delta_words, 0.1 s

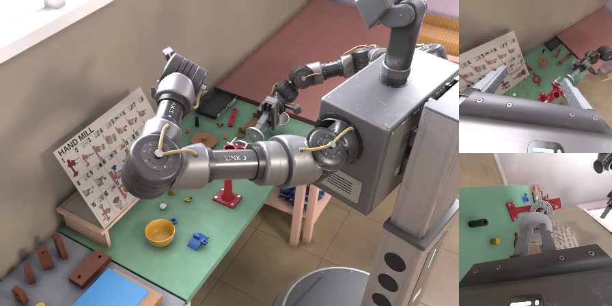R 96 1079 1361, -50 17 -85, -8 -98 -15, 21. L -134 792 1162, -13 66 74, 99 0 16, 110. Base. Camera 1908, 0 65 76, 100 0 0

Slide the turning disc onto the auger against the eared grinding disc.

R left 10 up 1 near 22 tipnear 6 cw 1 tipleft 3 close 12 L right 0 B500500500
